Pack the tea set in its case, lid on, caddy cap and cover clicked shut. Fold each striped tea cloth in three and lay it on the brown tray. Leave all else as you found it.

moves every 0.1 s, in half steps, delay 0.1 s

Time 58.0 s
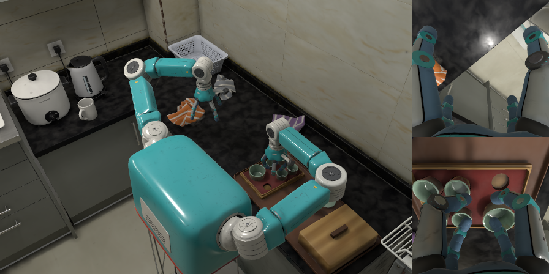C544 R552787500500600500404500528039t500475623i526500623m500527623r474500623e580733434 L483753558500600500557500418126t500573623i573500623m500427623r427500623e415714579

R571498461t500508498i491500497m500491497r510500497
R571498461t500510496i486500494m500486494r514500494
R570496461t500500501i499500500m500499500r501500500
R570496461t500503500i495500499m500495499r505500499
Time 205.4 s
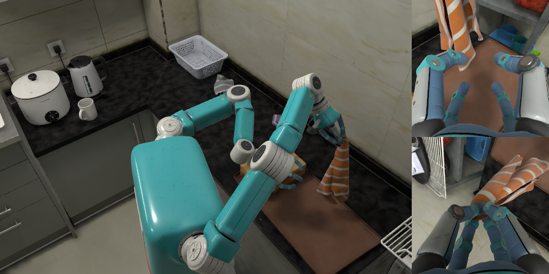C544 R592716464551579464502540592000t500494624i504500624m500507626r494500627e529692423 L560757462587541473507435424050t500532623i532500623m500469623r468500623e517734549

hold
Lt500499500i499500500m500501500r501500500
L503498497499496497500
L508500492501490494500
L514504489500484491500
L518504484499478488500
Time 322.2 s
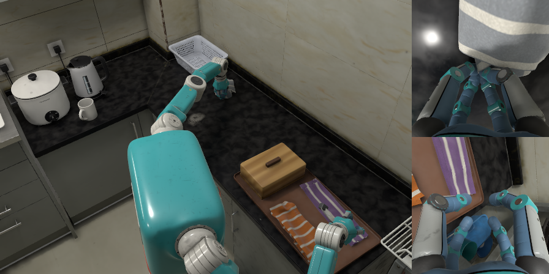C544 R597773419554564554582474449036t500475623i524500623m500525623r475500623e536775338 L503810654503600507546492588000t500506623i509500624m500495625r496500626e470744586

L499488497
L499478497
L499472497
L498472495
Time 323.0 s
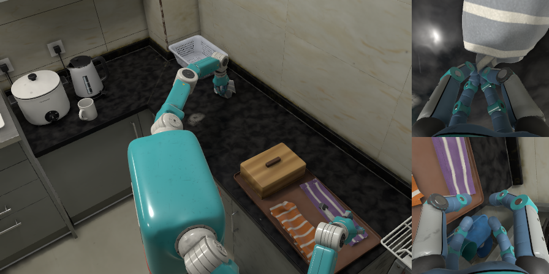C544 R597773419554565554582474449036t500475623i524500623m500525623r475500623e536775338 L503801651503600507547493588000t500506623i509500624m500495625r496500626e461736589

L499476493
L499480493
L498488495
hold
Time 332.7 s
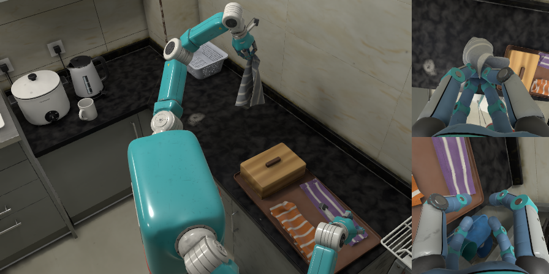C544 R597773419554565554582474449036t500475623i524500623m500525623r475500623e536775338 L529700572531593521595471489000t500505623i505500622m500494625r496500626e459694580

hold
hold
hold
hold
hold
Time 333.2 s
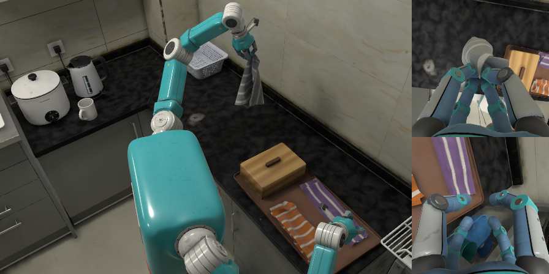C544 R597773419554565554582474449036t500475623i524500623m500525623r475500623e536775338 L529700572531593521595471489000t500505623i505500622m500494625r496500626e459694580

hold
hold
hold
hold
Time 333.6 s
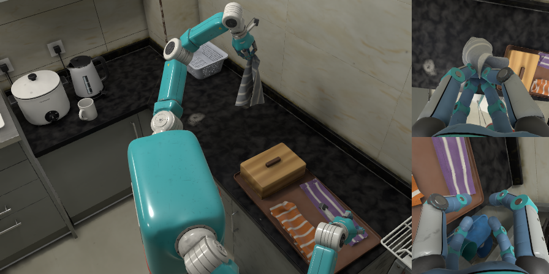C544 R597773419554565554582474449036t500475623i524500623m500525623r475500623e536775338 L529700572531593521595471489000t500505623i505500622m500494625r496500626e459694580

hold
hold
hold
hold
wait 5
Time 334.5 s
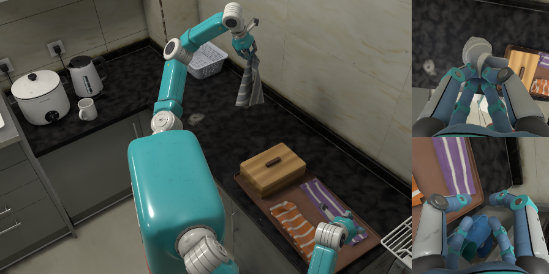C544 R597773419554565554582474449036t500475623i524500623m500525623r475500623e536775338 L529700572531593521595471489000t500506623i505500622m500494625r496500626e459694580

hold
hold
hold
Li459500453
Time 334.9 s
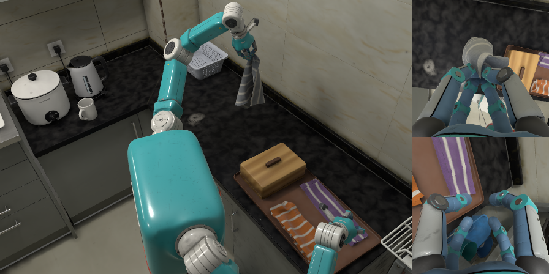C544 R597773419554565554582474449036t500475623i524500623m500525623r475500623e536775338 L529699572531593521595471489000t500506623i505500622m500495625r496500626e459694580

hold
hold
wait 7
Lm500543446
hold
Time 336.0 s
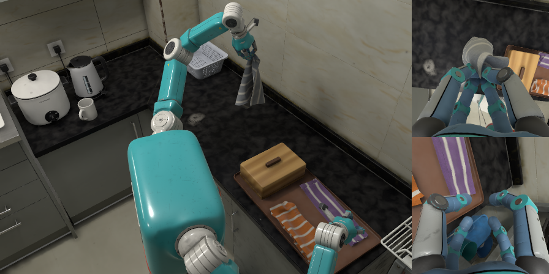C544 R597773419554565554582474449036t500475623i524500623m500525623r475500623e536775338 L529700572531593521595471489000t500506623i505500621m500495625r496500626e459694580

hold
hold
hold
hold
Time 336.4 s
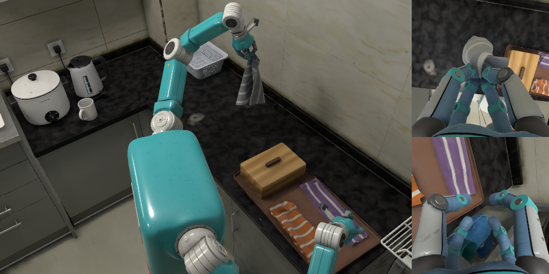C544 R597773419554565554582474449036t500475623i524500623m500525623r475500623e536775338 L529700572531593521595471489000t500506623i505500622m500495625r496500626e459694580

hold
hold
hold
hold
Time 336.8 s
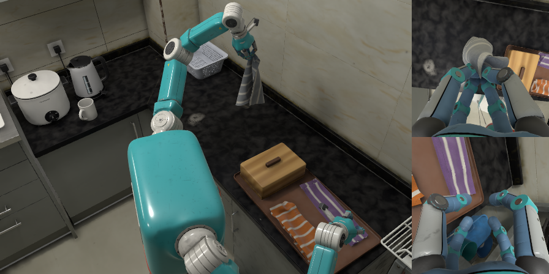C544 R597773419554565554582474449036t500475623i524500623m500525623r475500623e536775338 L529700572530593521595471489000t500506623i505500622m500495625r495500626e459694580

hold
hold
hold
hold
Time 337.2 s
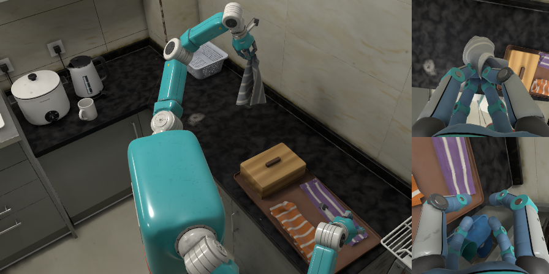C544 R597773419554565554582474449036t500475623i524500623m500525623r475500623e536775338 L529700572530593521595471489000t500506623i505500622m500495624r495500626e459694580

hold
hold
Lr547500441
hold
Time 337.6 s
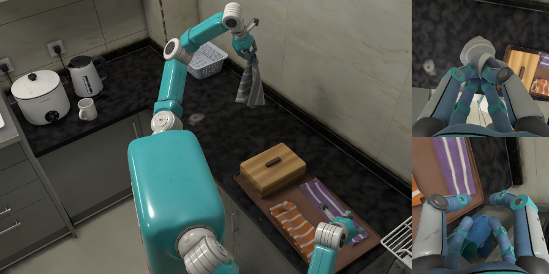C544 R597773419554565554582474449036t500475623i524500623m500525623r475500623e536775338 L529700572531593521595471489000t500506623i505500622m500495624r495500626e459694580

hold
hold
hold
Lt500466468
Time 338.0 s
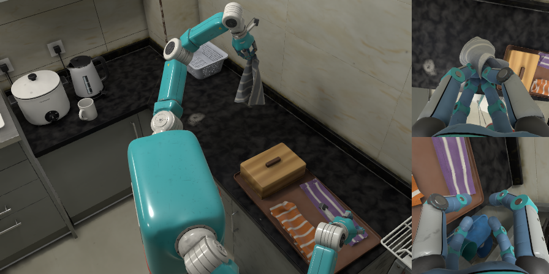C544 R597773419554565554582474449036t500475623i524500623m500525623r475500623e536775338 L529700572531593521595471489000t500506623i505500622m500495625r495500626e459694580

hold
hold
hold
hold
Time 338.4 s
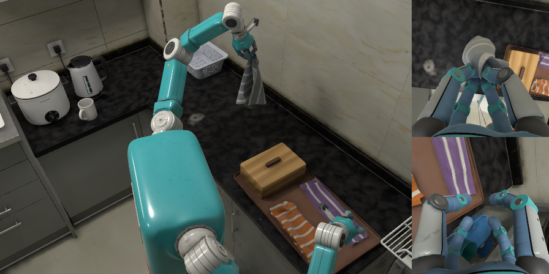C544 R597773419554565554582474449036t500475623i524500623m500525623r475500623e536775338 L529700572531593521595471489000t500506623i505500622m500495625r495500626e459694580

hold
hold
hold
hold
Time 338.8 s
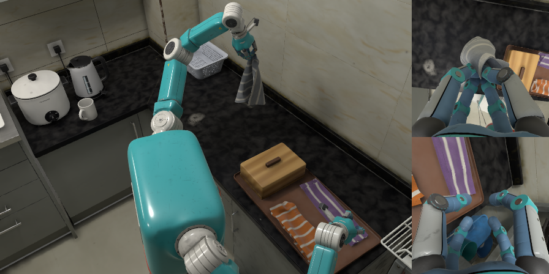C544 R597773419554565554582474449036t500475623i524500623m500525623r475500623e536775338 L529699572531593521595471489000t500506623i505500622m500495625r496500626e459694580

hold
hold
hold
hold
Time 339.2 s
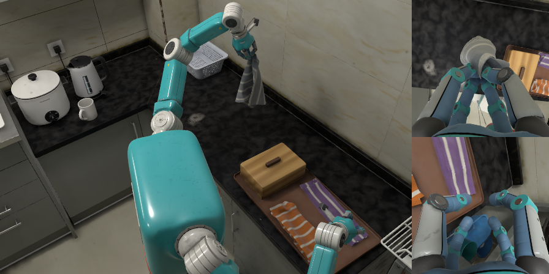C544 R597773419554565554582474449036t500475623i524500623m500525623r475500623e536775338 L529700572531593521595471489000t500506623i505500622m500495625r496500626e459694580

hold
hold
hold
hold
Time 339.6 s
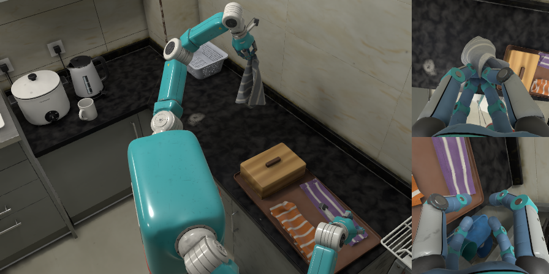C544 R597773419554565554582474449036t500475623i524500623m500525623r475500623e536775338 L529700572531593521595471489000t500505623i505500622m500494625r496500626e459694580

hold
hold
hold
hold
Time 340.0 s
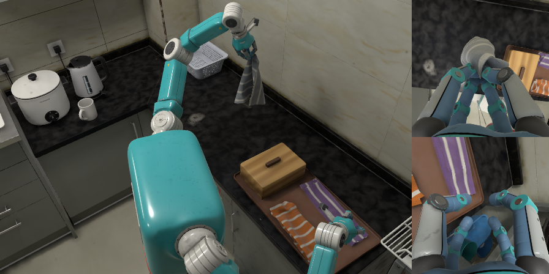C544 R597773419554565554582474449036t500475623i524500623m500525623r475500623e536775338 L529699572531593521595471489000t500506623i505500622m500494625r496500626e459694580

hold
hold
hold
hold
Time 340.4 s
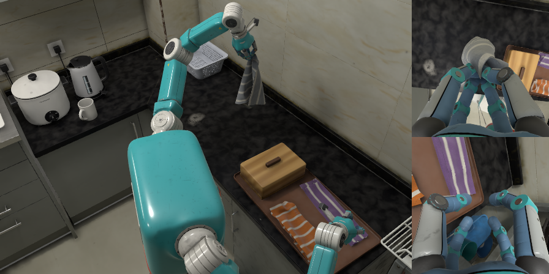C544 R597773419554565554582474449036t500475623i524500623m500525623r475500623e536775338 L529700572531593521595471489000t500506623i505500622m500494625r496500626e459694580

hold
hold
hold
hold
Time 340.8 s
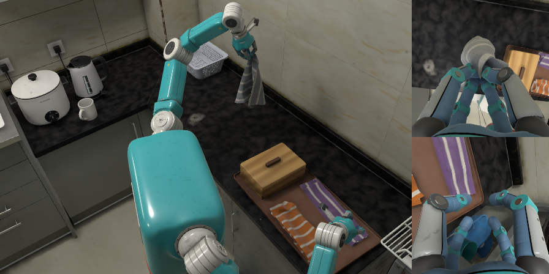C544 R597773419554565554582474449036t500475623i524500623m500525623r475500623e536775338 L529700572531593521595471489000t500506623i505500622m500494625r496500626e459694580

hold
hold
hold
hold
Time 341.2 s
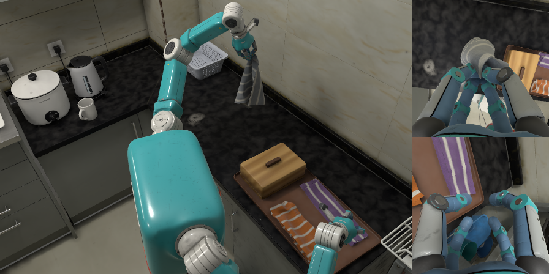C544 R597773419554565554582474449036t500475623i524500623m500525623r475500623e536775338 L529699572531593521595471489000t500506623i505500622m500494625r496500626e459694580

hold
hold
hold
hold
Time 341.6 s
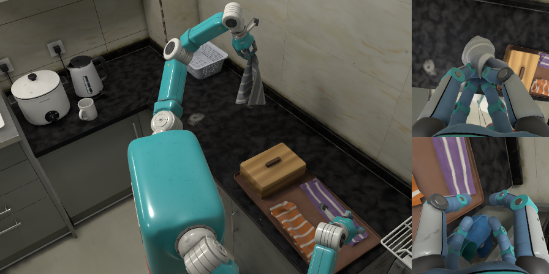C544 R597773419554565554582474449036t500475623i524500623m500525623r475500623e536775338 L529699572531593521595471489000t500506623i505500622m500494625r496500626e459694580

hold
hold
hold
hold
hold
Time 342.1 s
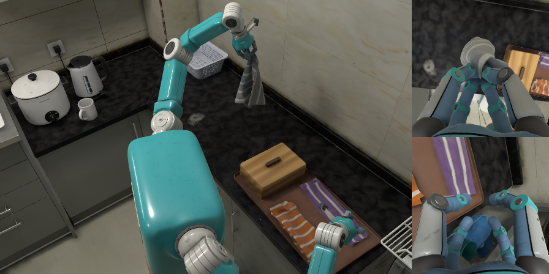C544 R597773419554565554582474449036t500475623i524500623m500525623r475500623e536775338 L529699572531593521595471489000t500506623i505500622m500494625r496500626e459694580

hold
hold
hold
hold
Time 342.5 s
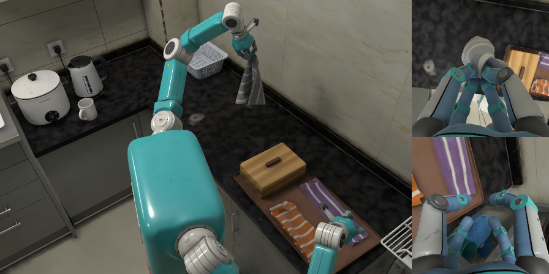C544 R597773419554565554582474449036t500475623i524500623m500525623r475500623e536775338 L529700572531593521595471489000t500506623i505500622m500494625r496500626e459694580

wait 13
R497496501502502501500 L502498496
L504498491i460500454
R496498500504502502500 L506496485e502490495
R493498501506502501500 L508496482e503488493
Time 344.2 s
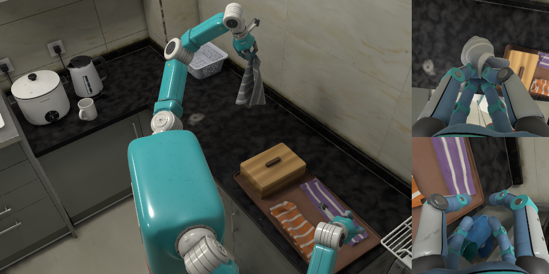C544 R597773420554564554581475448036t500475623i524500623m500525623r475500623e536776338 L530700570530593521595471489000t500506623i505500621m500494625r496500626e460694579

R490496502506502501500 L510494476499500497500e510490493
R492496503507504503500 L514496473
R491496505509506504500 L518496469
R489498506510506502500 L521496463498500499500e519486486
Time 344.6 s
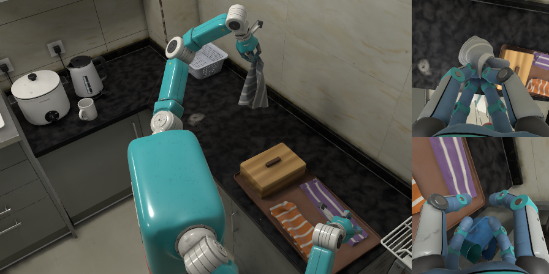C544 R596773420555562556580479444036t500475623i524500623m500525623r475500623e534777338 L533699565531593520595470489000t500506623i505500621m500494625r496500626e462692578

R487496505510506502500 L525494458497498497500e519480482
R485494504511506505500 L526492455e523482482
R485496504513508506500 L529494449499500497500
R484496506515508505500 L533494445497500497500
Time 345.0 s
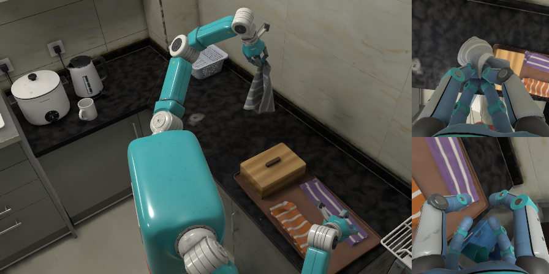C544 R593773422556559558578486439036t500475623i524500623m500525623r475500623e533780339 L539698556532593520595469490000t500506623i505500621m500494625r496500626e467688574

R483496508515508505500 L533494445496498498500
R483496508515508505500 L531494444496498498500
R483496508515508505500 L531494444
R482496507515508505500 L533494445499500497500
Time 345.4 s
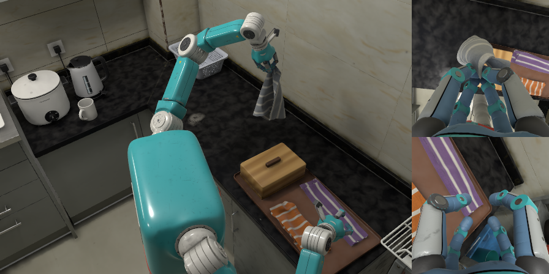C544 R590772424558554561574496433036t500475623i524500623m500525623r475500623e529785340 L547698544533593518594468492000t500506623i505500621m500494625r496500626e475685569

R481496509515508505500 L534494443497498497500
R481498509516508507500 L531496444497498497500
R480496511516508507500 L531498444497500497500
R479496513519508506500 L531498444497500497500
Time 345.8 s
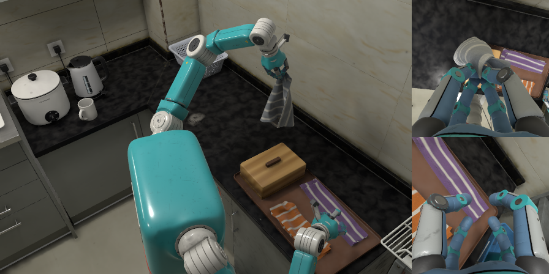C544 R586772426559549564570508429036t500475623i524500623m500525623r475500623e525790343 L554698531535592517594466493000t500506623i505500621m500494625r496500626e484683562

R478498516519508506500 L531498444497498497500e532488462
R475498517520508509500 L529500443e528488460
R474500519522508510500 L529502443497500497500
R474500519522508510500e471528522 L529502443497500497500
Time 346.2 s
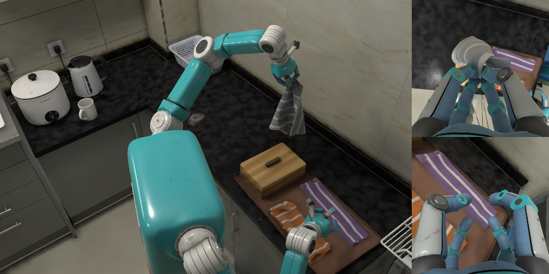C544 R581772430561543567565523427036t500475623i524500623m500525623r475500623e521796347 L561698519536592515593464494000t500506623i505500621m500494625r496500626e491681553

R471500520522508510500 L529502443496498498500
R471500522522508510500 L529502443496498498500
R473500523524508510500 L529504443
R473500523521506511500 L529506443497500497500
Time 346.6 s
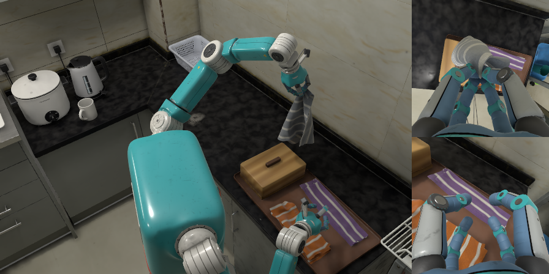C544 R575773435562535570558540429036t500475623i524500623m500525623r475500623e513803353 L568699506537592513593463496000t500506623i505500621m500494625r496500626e498680544

R474498519520506509500 L529508445
R477500518520506509500 L527508448497500497500
R479502519516504507500 L524510451
R482500516515504506500 L520512454
